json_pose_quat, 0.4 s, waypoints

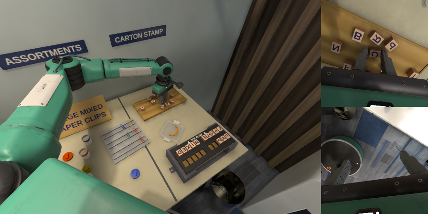R 346 -531 307, 0 0 -100, 0 -100 0, 110. L 662 227 30, 0 1 -100, -93 36 0, 29. Base. Head 22 45. Camera 129 29 559, 65 26 -71, 37 -93 0
{"right": {"position": [0.346, -0.531, 0.307], "rotation": [0.001, -1.000, 0.000, 0.001], "gripper": 0.110}, "left": {"position": [0.662, 0.227, 0.030], "rotation": [0.001, -0.564, 0.826, 0.003], "gripper": 0.029}, "base": [0.000, 0.000, 0.000], "head": [0.377, 0.792]}

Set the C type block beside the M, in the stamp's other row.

{"right": {"rotation": [0.001, -1.000, 0.000, 0.000]}, "left": {"position": [0.661, 0.227, 0.036], "rotation": [0.001, -0.565, 0.825, 0.003], "gripper": 0.000}, "head": [0.374, 0.792]}
